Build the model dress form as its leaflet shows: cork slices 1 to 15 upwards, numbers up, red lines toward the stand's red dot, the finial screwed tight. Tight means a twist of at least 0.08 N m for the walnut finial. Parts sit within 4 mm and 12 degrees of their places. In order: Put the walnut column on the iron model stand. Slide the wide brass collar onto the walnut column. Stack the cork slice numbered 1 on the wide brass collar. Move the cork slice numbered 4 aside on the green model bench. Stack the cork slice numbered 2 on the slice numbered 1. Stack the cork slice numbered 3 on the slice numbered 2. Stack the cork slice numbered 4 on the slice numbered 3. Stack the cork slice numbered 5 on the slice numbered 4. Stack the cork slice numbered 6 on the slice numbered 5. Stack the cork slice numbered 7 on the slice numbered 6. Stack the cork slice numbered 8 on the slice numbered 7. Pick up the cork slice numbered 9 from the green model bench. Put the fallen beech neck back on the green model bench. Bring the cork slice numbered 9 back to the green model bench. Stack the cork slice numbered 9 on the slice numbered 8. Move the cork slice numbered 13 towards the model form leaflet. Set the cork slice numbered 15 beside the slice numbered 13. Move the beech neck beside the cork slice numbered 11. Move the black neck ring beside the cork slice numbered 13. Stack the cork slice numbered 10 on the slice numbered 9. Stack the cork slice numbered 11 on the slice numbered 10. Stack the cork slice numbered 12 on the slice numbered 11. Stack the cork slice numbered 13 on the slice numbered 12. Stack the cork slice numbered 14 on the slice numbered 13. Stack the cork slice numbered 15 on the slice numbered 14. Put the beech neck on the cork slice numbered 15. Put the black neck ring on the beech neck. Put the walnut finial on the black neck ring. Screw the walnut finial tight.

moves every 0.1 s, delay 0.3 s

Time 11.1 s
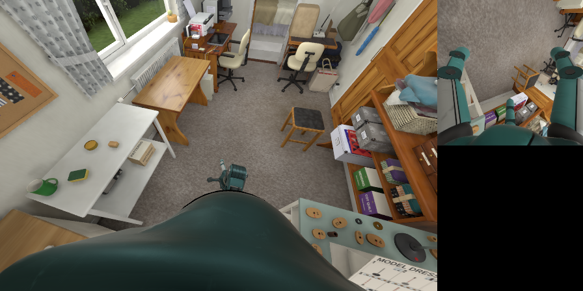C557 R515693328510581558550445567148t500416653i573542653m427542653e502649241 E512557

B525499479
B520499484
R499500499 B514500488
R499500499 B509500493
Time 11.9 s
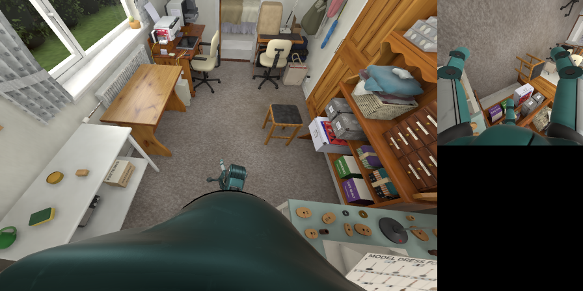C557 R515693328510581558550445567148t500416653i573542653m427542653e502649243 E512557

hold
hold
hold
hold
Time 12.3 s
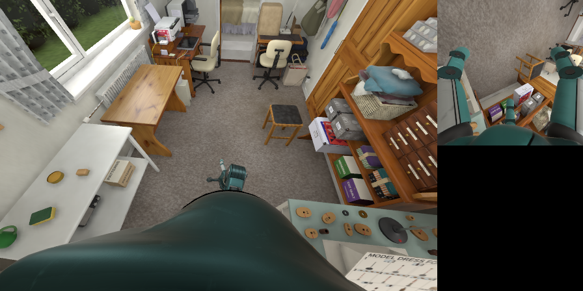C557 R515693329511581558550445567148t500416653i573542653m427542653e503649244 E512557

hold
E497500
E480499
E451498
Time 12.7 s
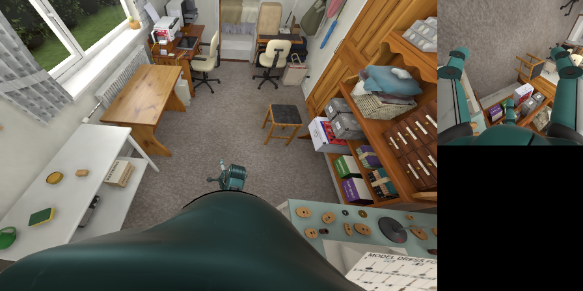C557 R515693329511581558550445567148t500416653i573542653m427542653e503649244 E512557

E418496
E387494
E365493
E354493
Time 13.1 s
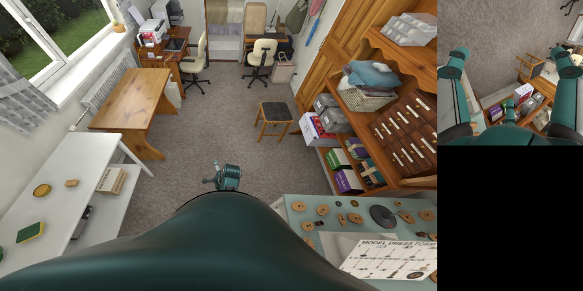C556 R504693329504581559542445572148t500416653i573542653m427542653e501649244 E505556

E355493
E369494
E394495
E428496
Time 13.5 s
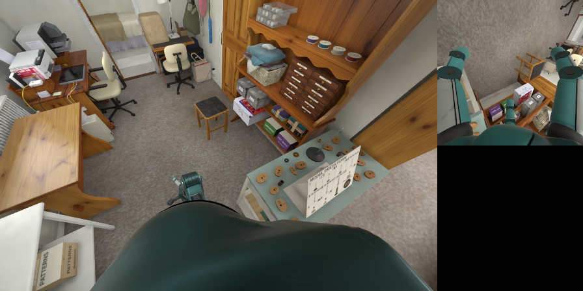C555 R452694316472581552497445584148t500416653i573542653m427542653e495650242 E473555

hold
hold
hold
hold
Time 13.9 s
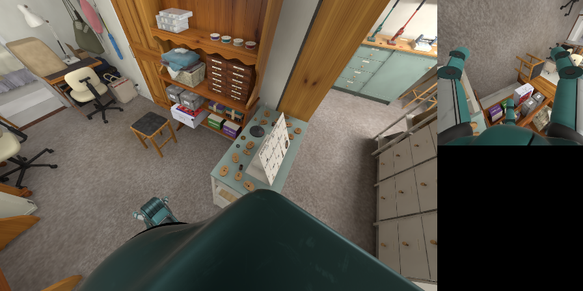C553 R421694287452581535462445574148t500416653i573542653m427542653e492650239 E447554

hold
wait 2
B503500501
B512500503
B524500506
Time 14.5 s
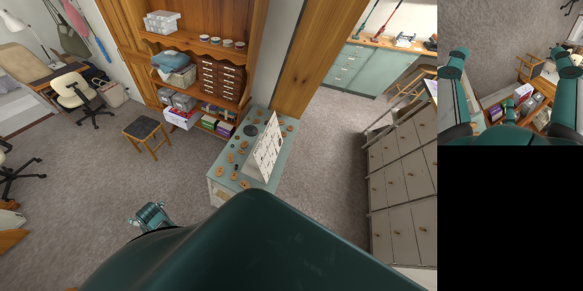C553 R419694284451581533459445573148t500416653i573542653m427542653e492650239 E446553

B536500511
B547501516
B555501518
B561501517
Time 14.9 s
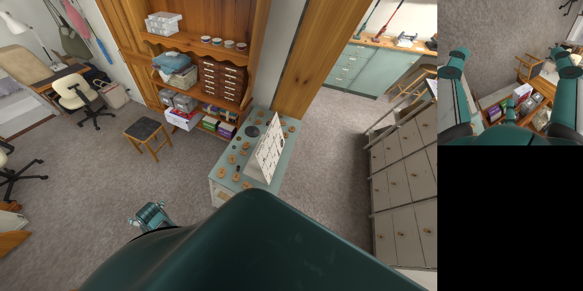C553 R418694285451580533459445573148t500416653i573542653m427542653e491650239 E445553

B565501516
B565502517
B562502516
B557501514
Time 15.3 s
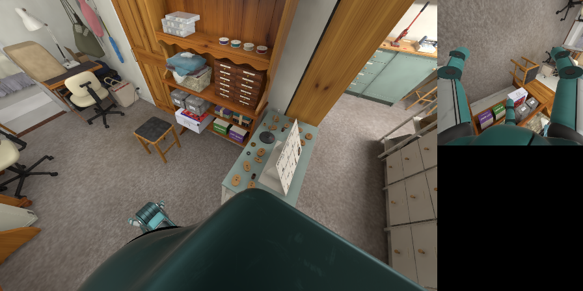C553 R419694284451581533459445573148t500416653i573542653m427542653e495650237 E446553

B550501511
B541501510
B529501506
B516501502
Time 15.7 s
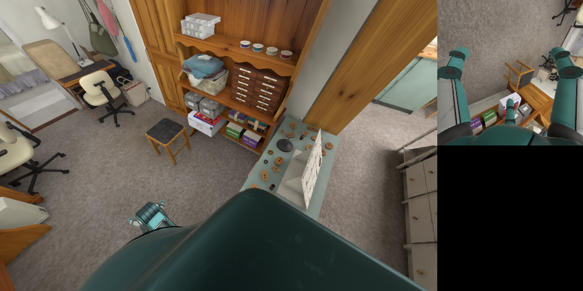C553 R420695284451581533459445573148t500416653i573542653m427542653e495650237 E446553

B507501498
B507501491
B515500481
B525500471
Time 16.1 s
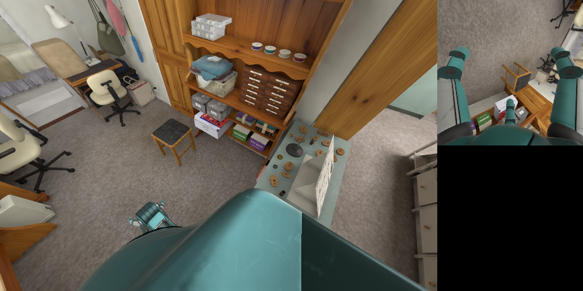C553 R420695284452581533459446573148t500416653i573542653m427542653e493650238 E446553

R496502504 B534500462
B541499454
B549498444
B555497438
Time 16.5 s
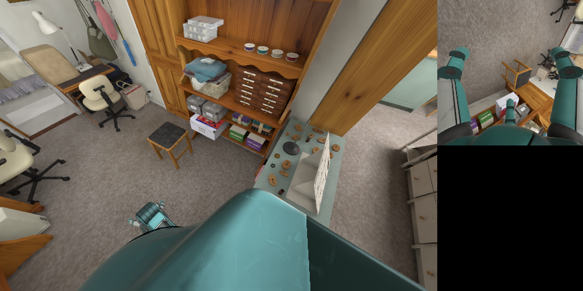C553 R418694285451580533459445573148t500416653i573542653m427542653e491650239 E445553

B560497434
B564496430
R499501502 B568495425
B570495423
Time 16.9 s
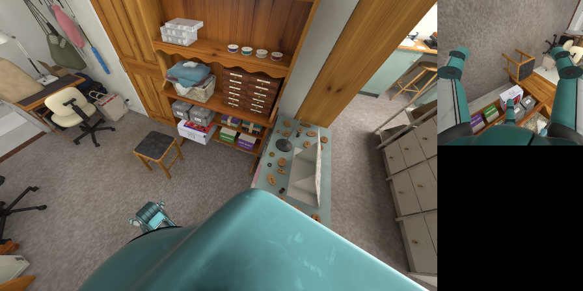C553 R419694285451581533459445573148t500416653i573542653m427542653e491650239 E446553

B571495423
B571495423
B570495424
B567495428
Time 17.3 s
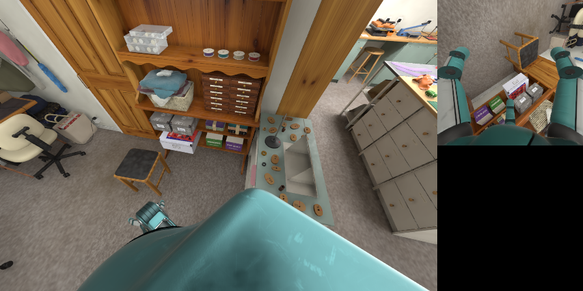C553 R420694285451581533459445573148t500416653i573542653m427542653e495650237 E446553

B563495432
B559496438
B553497445
B546497452
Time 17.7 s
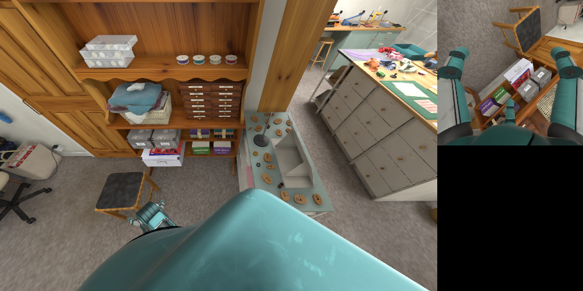C553 R420694285451581533459445573148t500416653i573542653m427542653e495650236 E446553

B539498459
B531498469
B522499478
R501499498 B513499487
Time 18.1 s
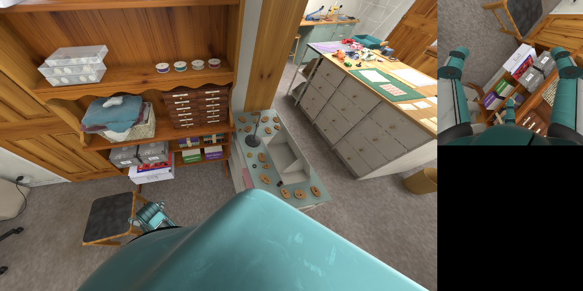C553 R420694284451581533459446573148t500416653i573542653m427542653e494650237 E446553

R501499497
B501499494
B502499486
B504499476
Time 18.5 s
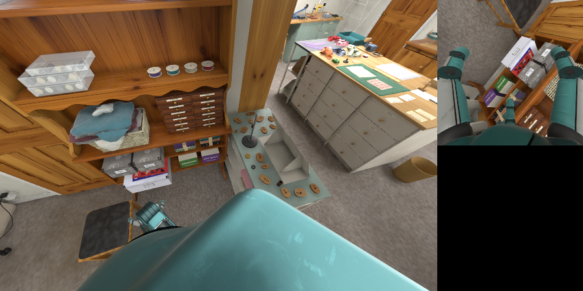C553 R420694284451581533459446573148t500416653i573542653m427542653e492650238 E446553

R499501502 B506499469
B508499462
B509499455
B511499449
